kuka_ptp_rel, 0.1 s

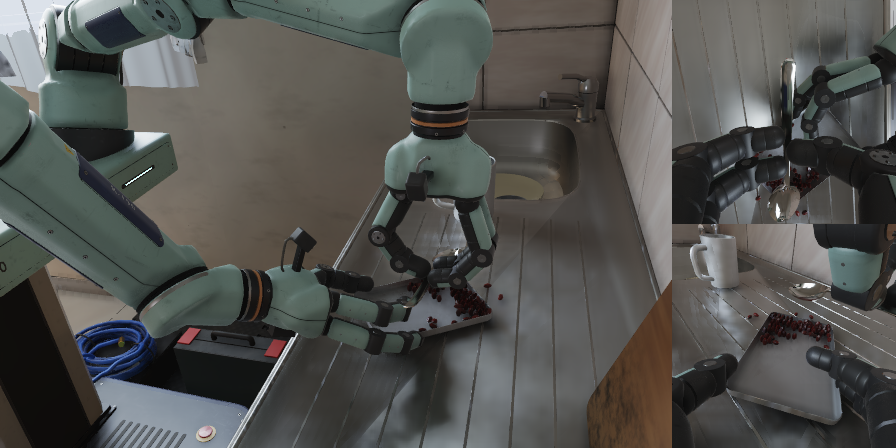R joints 17 60 12 116 125 48 -129, 695 -37 30, 64 63 -44, 72 -69 4, 86, tips 0 -59 176, 15 31 176, -15 67 177. L joints -34 82 -48 36 7 93 -20, 765 -63 97, -5 -7 -100, -100 5 5, 0, tips 0 14 159, 15 -8 160, -15 -8 160. Torso joints 541. Camera 865 -605 469, -32 82 -47, 94 31 -11

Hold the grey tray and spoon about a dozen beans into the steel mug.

R: GRIP(70.6)
L: PTP_REL {A1 0.33, A2 -0.03, A3 0.27, A4 -0.22, A5 0.47, A6 -0.26, A7 0.37}
L: GRIP(0.5)
